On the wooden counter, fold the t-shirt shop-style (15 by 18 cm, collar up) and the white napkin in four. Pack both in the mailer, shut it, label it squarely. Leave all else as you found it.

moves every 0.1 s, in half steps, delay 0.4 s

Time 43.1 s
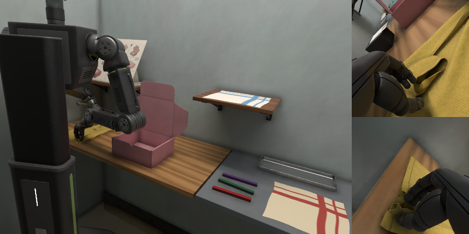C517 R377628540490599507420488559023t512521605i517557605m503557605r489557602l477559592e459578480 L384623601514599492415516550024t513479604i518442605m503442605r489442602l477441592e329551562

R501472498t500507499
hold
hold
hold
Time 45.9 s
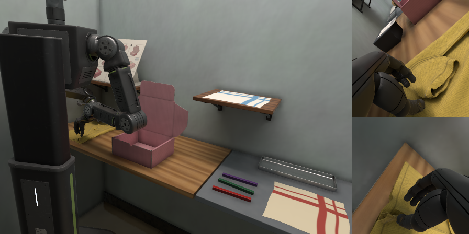C517 R377621540490599507420488559022t513522605i517557605m503557605r489557602l477559592e461578480 L387622602517598493409518538030t513482604i518439605m503439605r489439602l477438592e328556557

L525492497501456492500
L521492496501456492500
L521492496500456494500
L517492496500456494500
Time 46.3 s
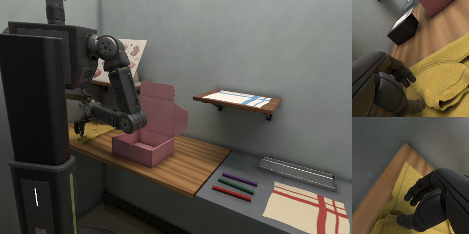C517 R377621540490599507420488559022t513522605i517557605m503557605r489557602l477559592e461578480 L391621602521598495404522519030t513482604i518439605m503439605r489439602l477438592e323559553

L513494495500456494500
L509494495502458496500
L506494496502458496500
L502494496501458498500
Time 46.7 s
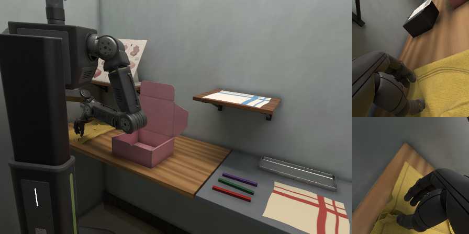C517 R377621540490599507420488559022t513522605i517557605m503557605r489557602l477559592e461578480 L395620602525597501403525496030t513482604i518439605m503439605r489439602l477438592e318563548

L498494495501456498500
L495494491500456500500
L492494493500454500500
L490494492501452498500
